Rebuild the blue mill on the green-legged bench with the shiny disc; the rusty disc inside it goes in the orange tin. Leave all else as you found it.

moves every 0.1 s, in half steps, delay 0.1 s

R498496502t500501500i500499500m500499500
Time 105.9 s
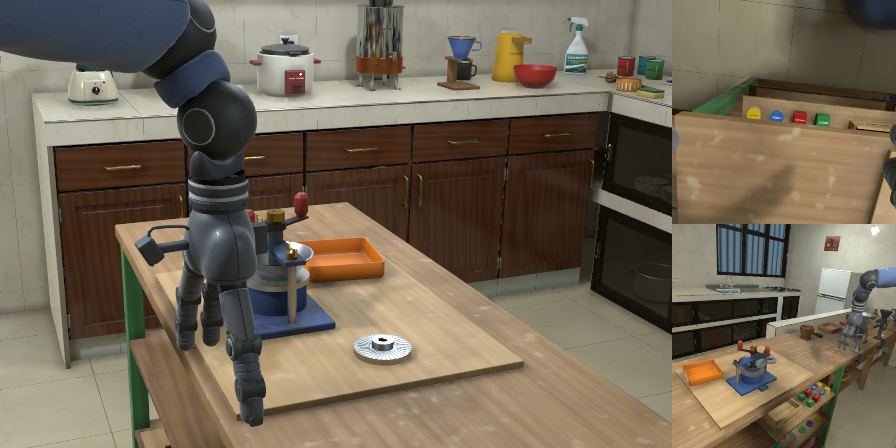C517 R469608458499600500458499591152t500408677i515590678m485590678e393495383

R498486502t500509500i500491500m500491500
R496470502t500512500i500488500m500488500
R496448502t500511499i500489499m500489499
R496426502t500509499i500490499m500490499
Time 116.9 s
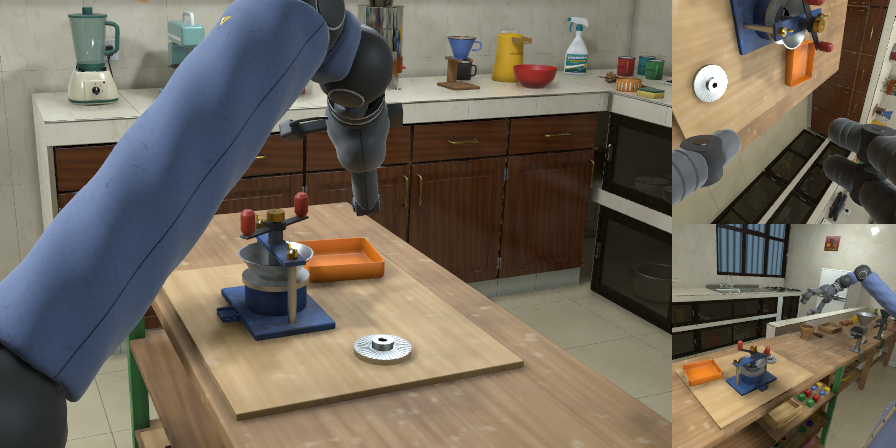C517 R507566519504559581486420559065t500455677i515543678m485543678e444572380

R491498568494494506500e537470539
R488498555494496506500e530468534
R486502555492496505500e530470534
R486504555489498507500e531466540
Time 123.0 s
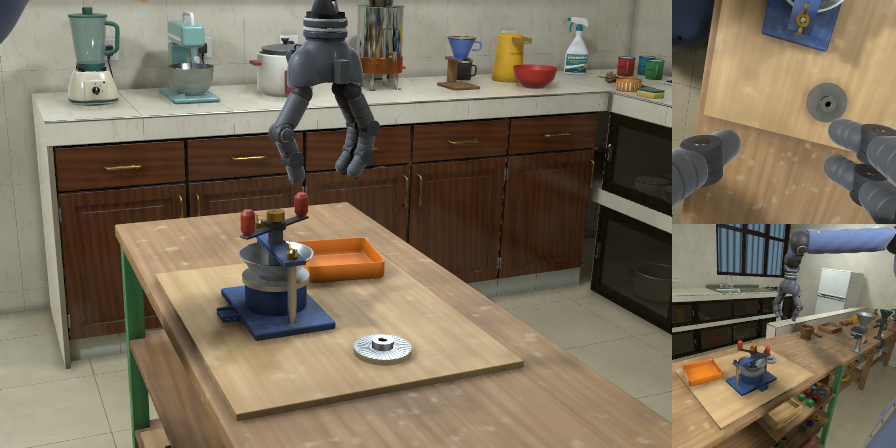C517 R493577554500600499584501554065t500455677i515543678m485543678e440477458

R459520595502508500500e526510558
R460520591502508500500e526510560
R460520591502508500500e524512562
R462522590502506500500e523514566
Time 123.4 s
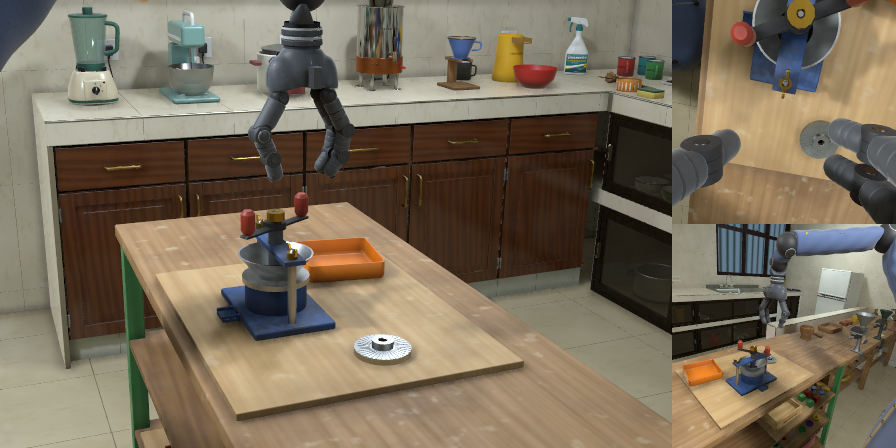C517 R486581572500600499587500549065t500455677i515543678m485543678e444478469

R462524588502506500500e521516566
R464526584502508500500e522518564
R472526562
R481522539502504500500
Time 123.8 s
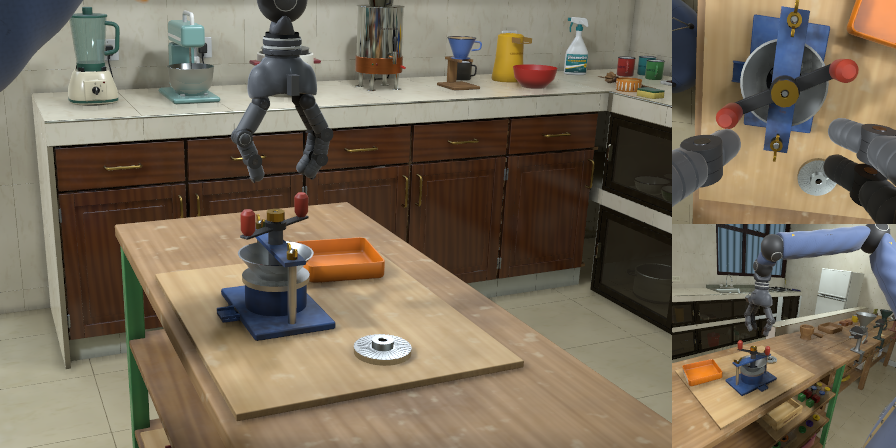C517 R477588593500600499590500543065t500455677i515543678m485543678e448481487

R491514515
R496504504
hold
hold
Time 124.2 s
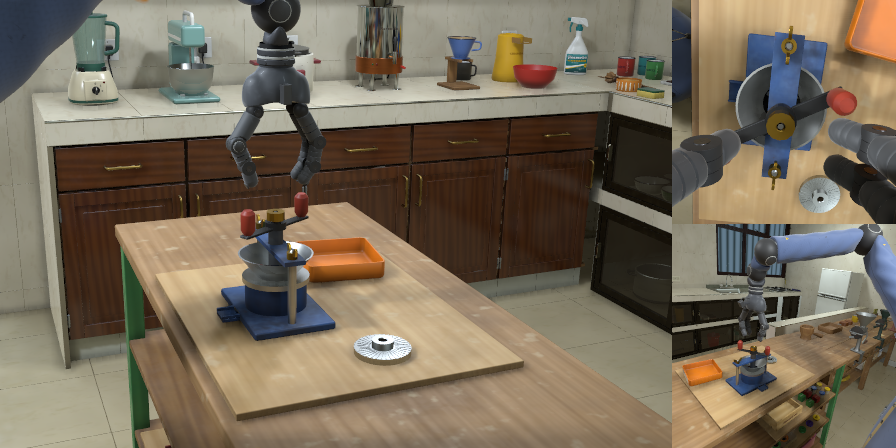C517 R476591596500600500591500542065t500455677i515543678m485543678e450483489

hold
R494512498t500508500i500492500m500492500
R492530493t500512500i500488500m500488500
R494546494t500512500i500488500m500488500
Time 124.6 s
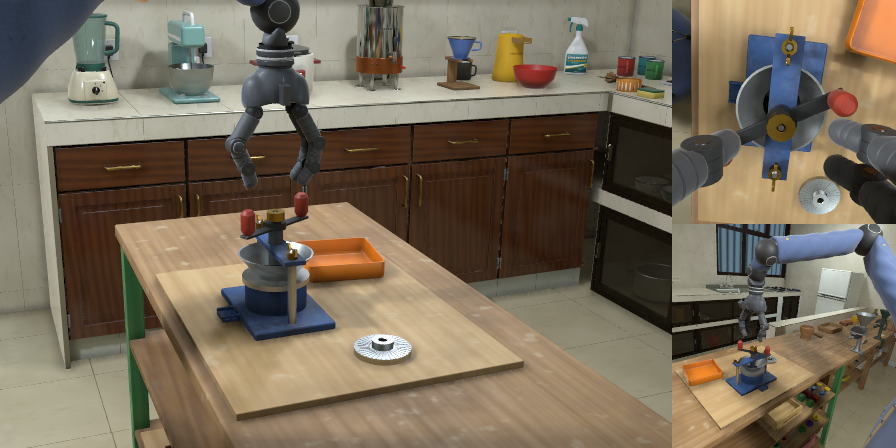C517 R475593596500600500591500542058t500459677i515540678m485540678e451484488

R496552500i500493500m500493500e544548501
R496546502t500507498i500495499m500495499e542548501
R498532500t500503500i500497500m500497500e524530502
R496512500t500506499i500496499m500496499e510514503
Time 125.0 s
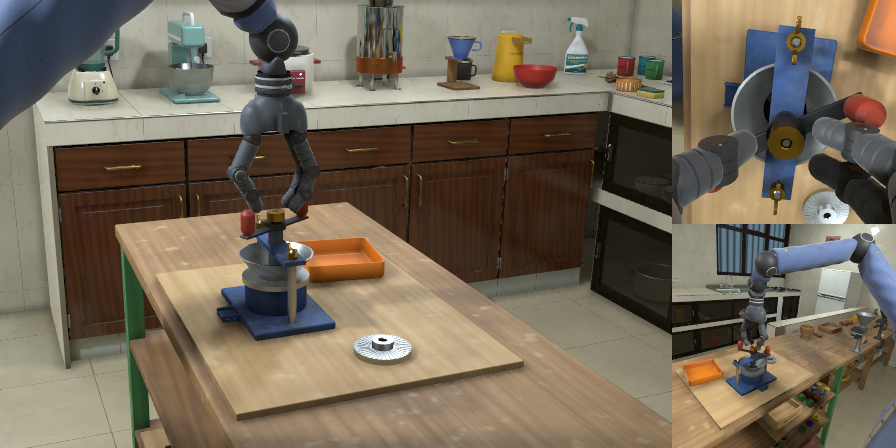C517 R475603595500600500591500542039t500469676i515530678m485530678e458491488

Rt500514496i500489497m500489497
Rt500524491i500481494m500481494
Ri500483495m500483495
R500500502t500495503i500506503m500504502
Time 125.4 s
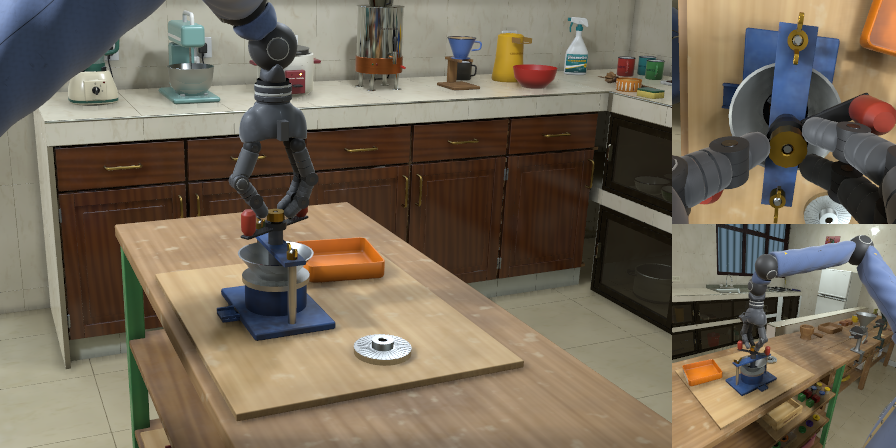C517 R474605595500600500591500542019t500479674i515520675m485522676e458493488

R500502500t500502500i500502501m500498500
R498504500498498500500t500512496i500495499m500492498
Rt500520491i500487495m500486495
R498500502500498498500
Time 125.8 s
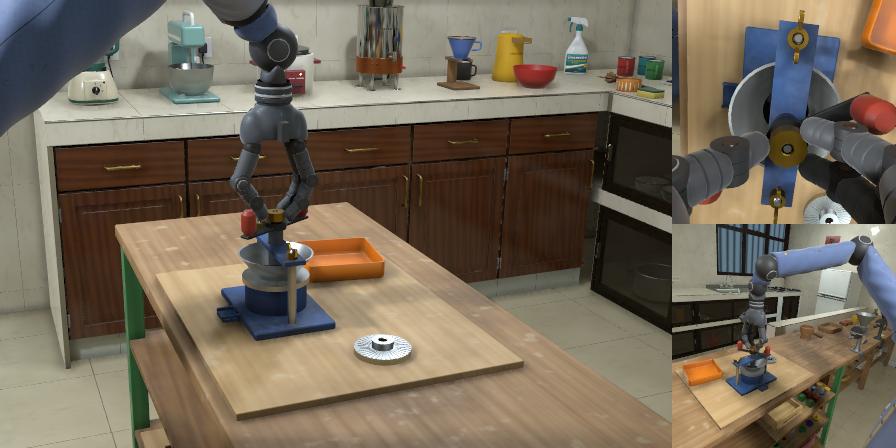C517 R475606595500600499590501543019t500479675i515520676m485521676e459493488

Rt500519493i500487496m500486496
R500498502500496500500
R500498502500482500500
R500498502500464500500t500519492
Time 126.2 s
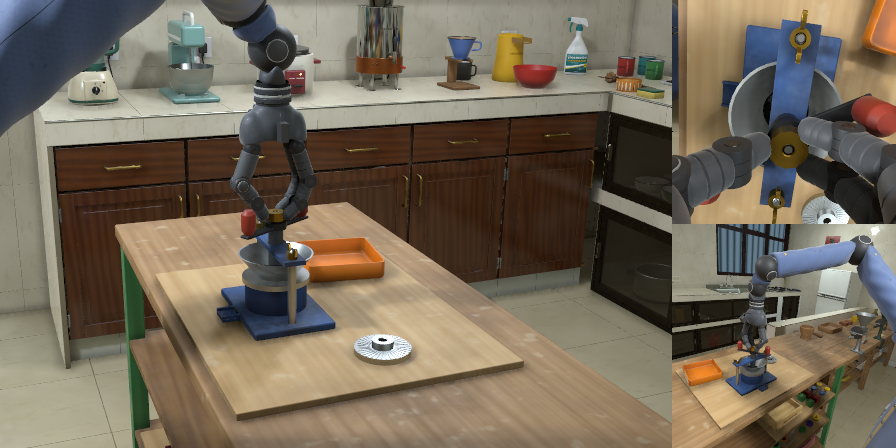C517 R475606595500600500589500546018t500479675i515519676m485520676e458492488

R498498502500438500500e490488503
R498498502500414498500
R498498502500404498500e482478505
R500498502500404500500
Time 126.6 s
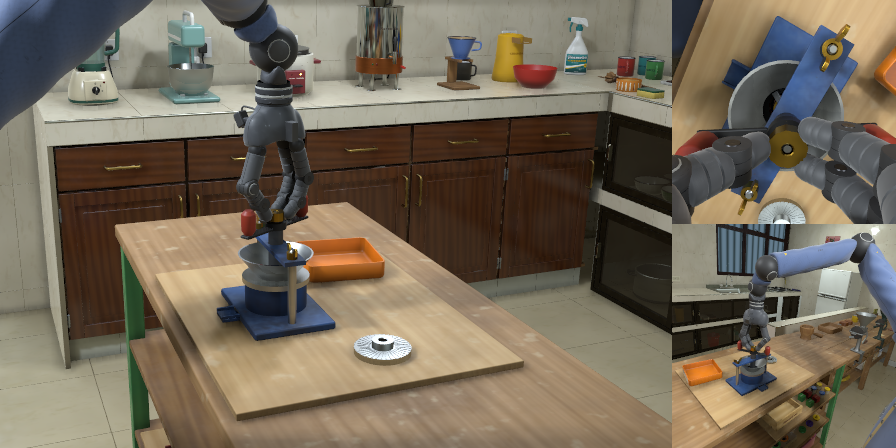C517 R475606594500600500554500584017t500479675i515520677m485519676e455488489

R500498502500404500500e479478509
R500498502500404498500
R500496504500404498500e477476510
R500498504500402498500
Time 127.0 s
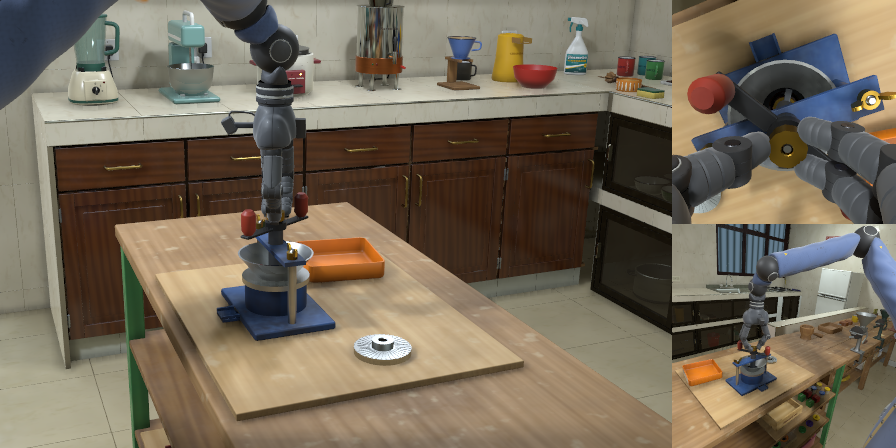C517 R475606594500600500485500599017t500479675i515519677m485519676e450483491

R498498504500398498500e475476512
R498496506500398498500
R498496506500400498500e473476516
R498496506500402500500
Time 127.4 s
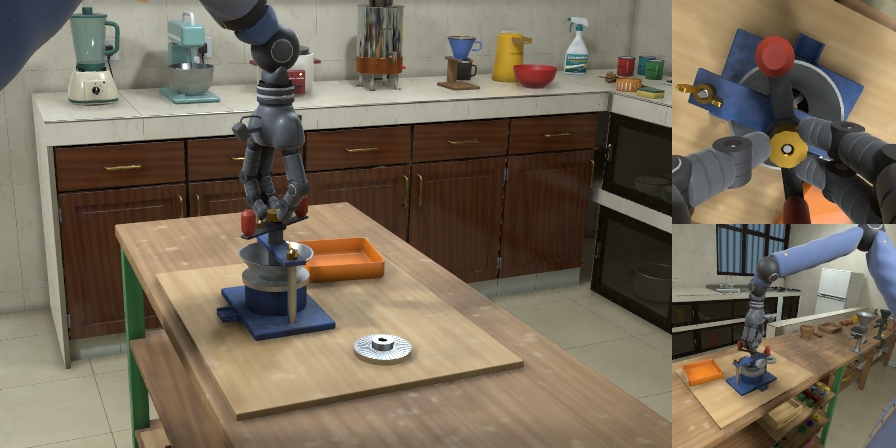C517 R476606595500600500420500560017t500479675i515519677m485519677e443477493

R498496506500400498500e471476520
R498496506500398498500
R496496506500400498500e468478524
R496496506500400498500
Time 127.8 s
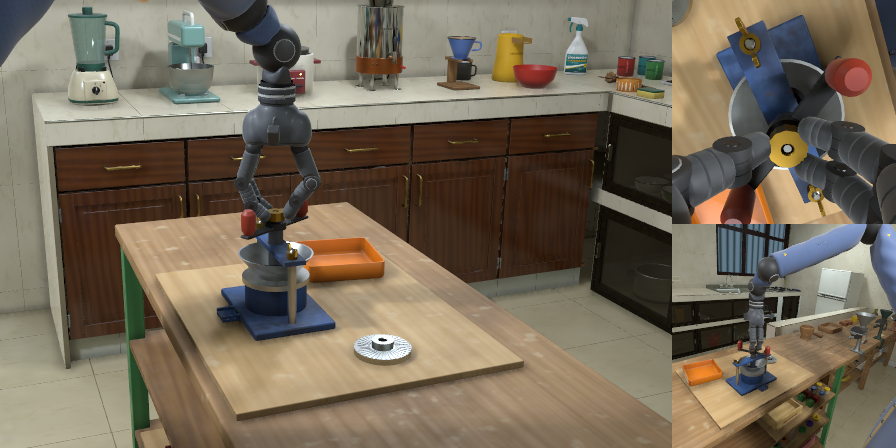C517 R476606595499600500401499488017t500479675i515520677m485519677e436471498

R496496506500400498500e468478524
R494496506500400498500
R494496506502400498500e466480526
R494496504502402498500
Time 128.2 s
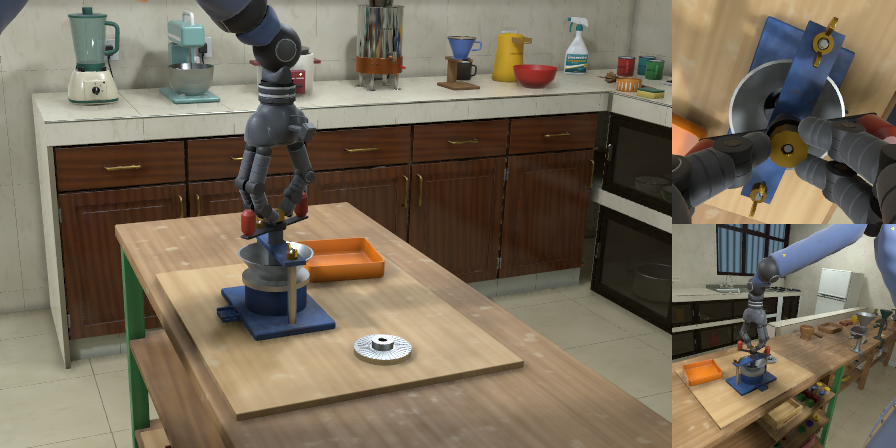C517 R476606595500600500437499422017t500480675i515520677m485519677e428466503

R494496504500406498500e481492517
R494496504500406498500e497500508
R494496504500406500500e504502500
R494496502500406500500e504502500
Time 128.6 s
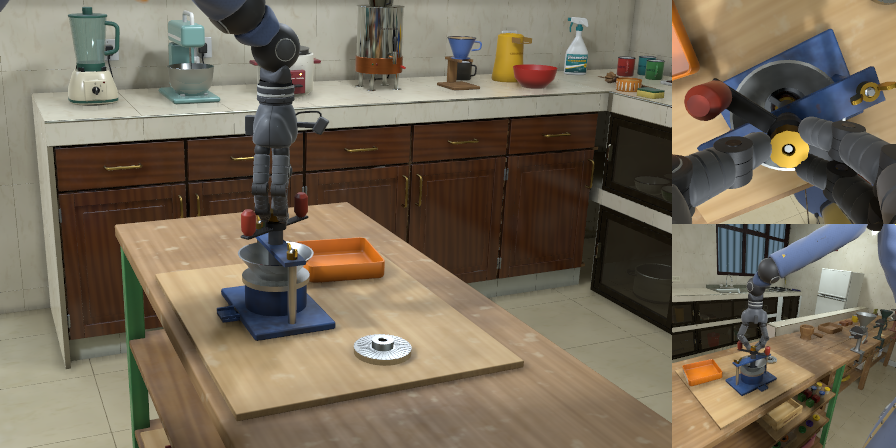C517 R475606596500600499506500400017t500480675i515520677m485520677e425465506

R494496502500404498500e504502498
R494496502502406498500e504502498
R496496500502406500500e504502498
R496496500500406500500e506504498
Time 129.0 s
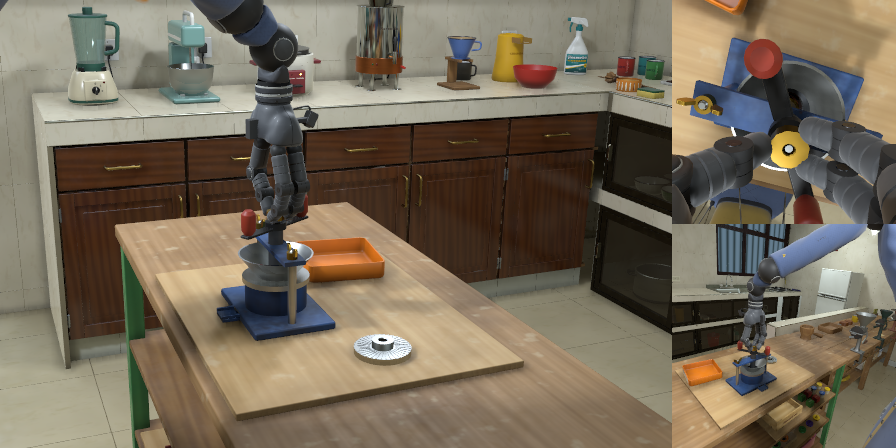C517 R475606596500600500564500424017t500480675i515520677m485520677e424464505

R496496502500404498500e506504498
R496496502500408498500e506504498
R498496502500440500500
R498496502500478500500
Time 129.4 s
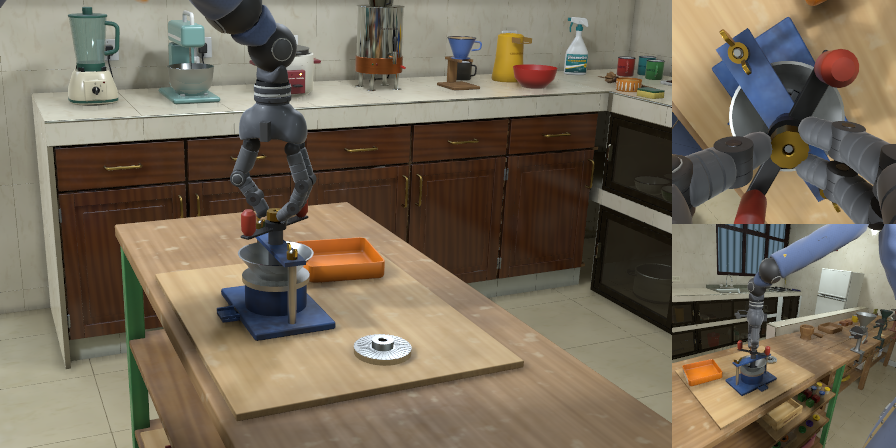C517 R475606595500600499600500490017t500480675i515520677m485520677e424464505

hold
hold
Rt500512495i500492497m500492497e517508493
R498494504500508500500t500502500i500499500m500499500e531516482
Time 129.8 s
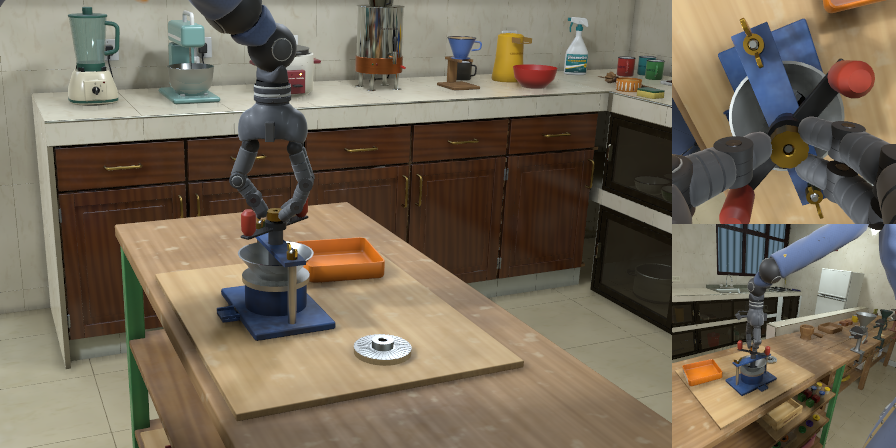C517 R475606595500600499600500495017t500480675i515520677m485520677e425464505

R500492504500544500500t500499500i500501500m500501500e571544457
R500490502500584502500t500498500i500502500m500502500e586558448
R500492500500600502500m500500499e565546464
R498494502500602500500e545534481
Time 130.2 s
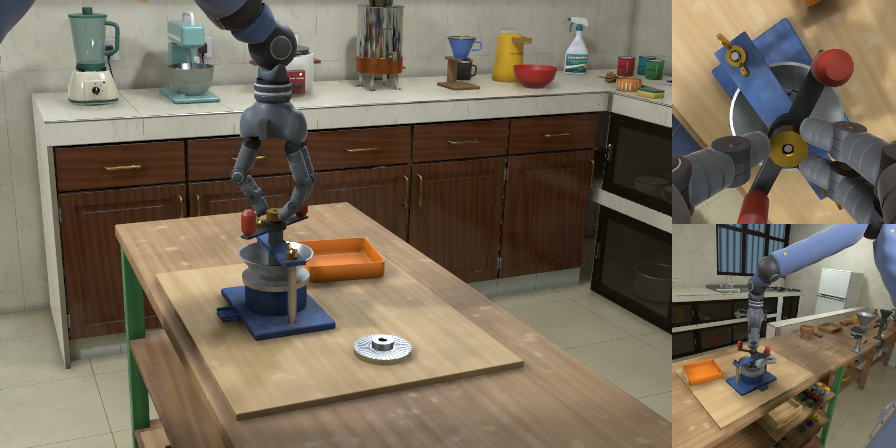C517 R475605595499600500589500455023t500477676i515522677m485523677e438473496

R498496504500598500500
R498498502500596502500
R500500500500596502500e533530490
R500500500498596502500
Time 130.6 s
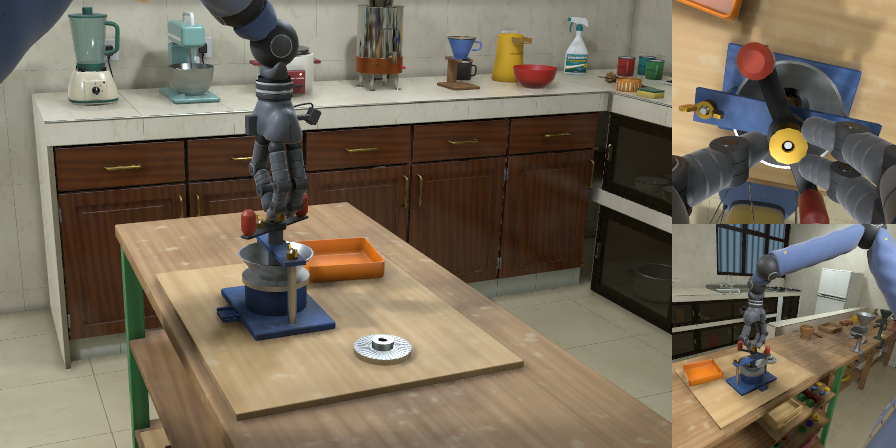C517 R475604596499600500533500406023t500477675i515523677m485523677e446480492

R500498502500598500500
R500498500500598500500e533530488
R498498498500598502500
R498498500500596502500e526528494
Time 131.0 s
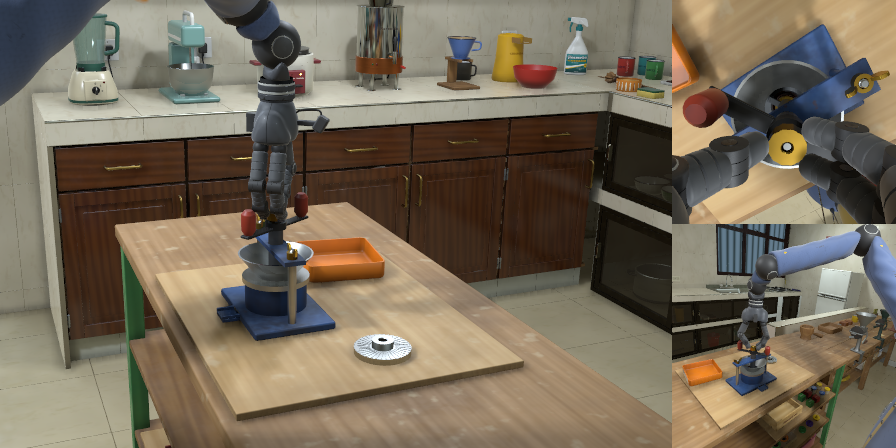C517 R476604595499600500468500405023t500477675i515523677m485523677e451484490

R500500500500598500500t500501499
R498498500498596500500
R498498500498598502500m500499500e524528496
R498498500500598502500t500501500
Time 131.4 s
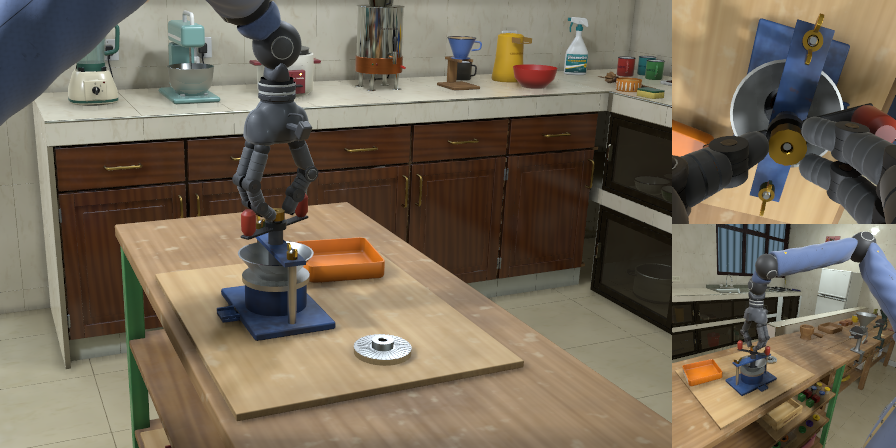C517 R476604595500600501412500452023t500477675i515523677m485523677e457490488

R496498498500596500500e521526493
R496498498500596500500
R496498500500594500500e520526497
R496498500500594502500
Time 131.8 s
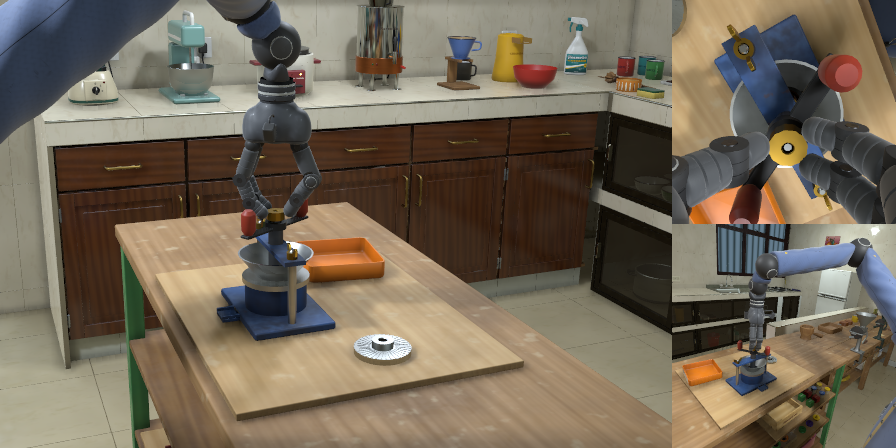C517 R476604595500600501403500525023t500478675i515523677m485523677e461496486

R496498500500594502500e516524499
R496500500500592500500
R494498500498592500500e516520501
R494498502500592502500i500499500
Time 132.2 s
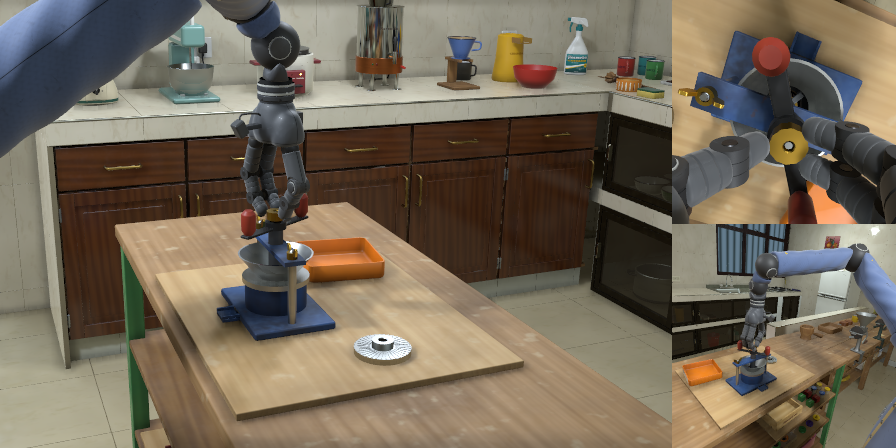C517 R476605594501600501452500588023t500478675i515523677m485523677e465501485

R496498502500592502500e514522501
R496500500500592500500
R494498502500592500500e514520503
R496498502500588502500e500498504
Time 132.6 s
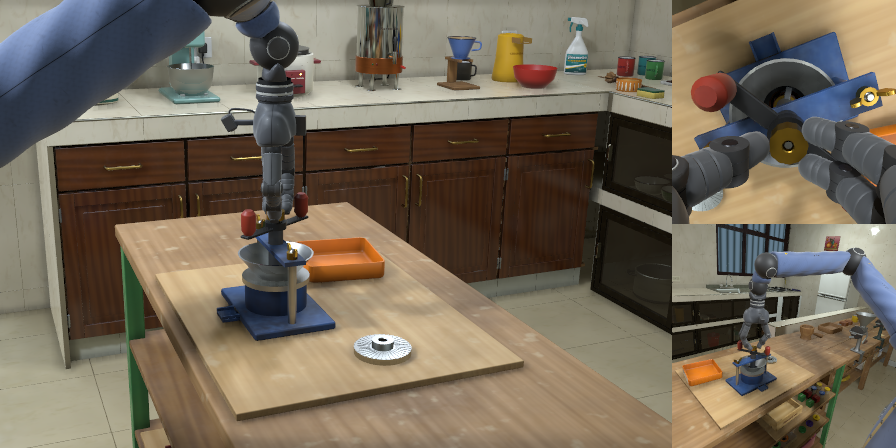C517 R475605594501600500521500598023t500478675i515523677m485523677e468505485

R496498502500588502500e492486505
R494500504500588500500
R496504502500592500500i500499499e514522503
R498506502500570500500
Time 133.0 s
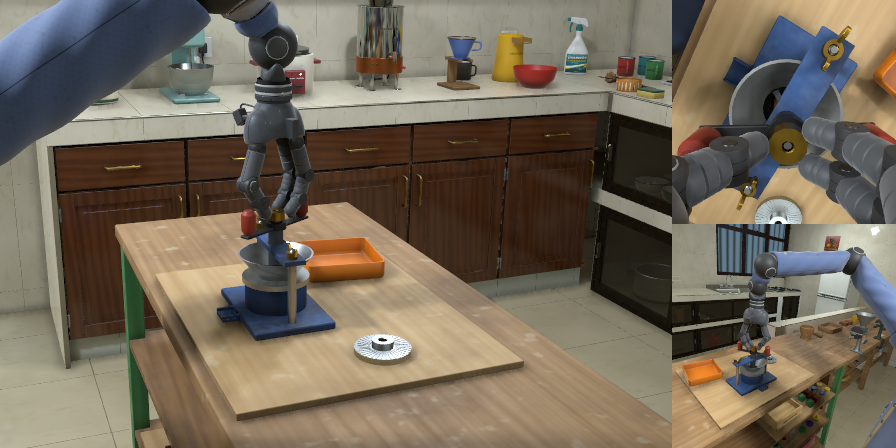C517 R475605595500600500573500568023t500477675i515523677m485523677e467504486

R498502502500532500500
hold
hold
R496496502t500497501i500503501m500498501e494492502
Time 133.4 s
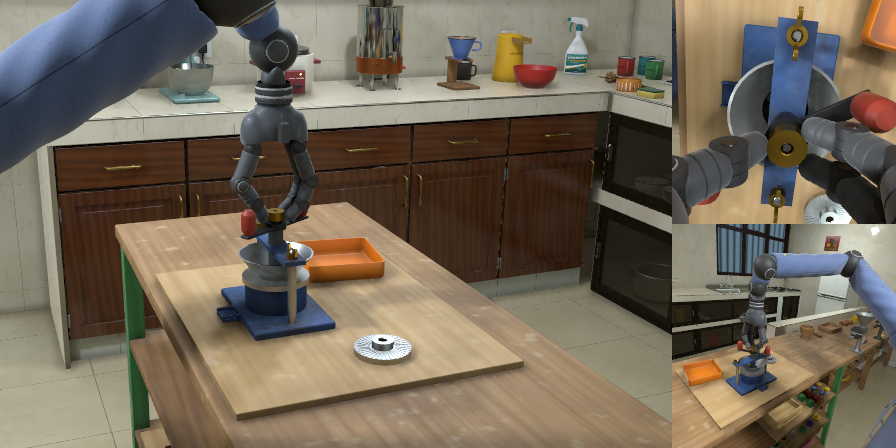C517 R475606595500600500591500542023t500477675i515522677m485522677e469506486

R494494504500490500500m500496501e484474505
R496494504500458500500t500502500i500499500m500499500e478466504
R498496502500428498500t500507498i500495499m500497498
R498496500500414498500t500510497i500492498m500495497e486480499
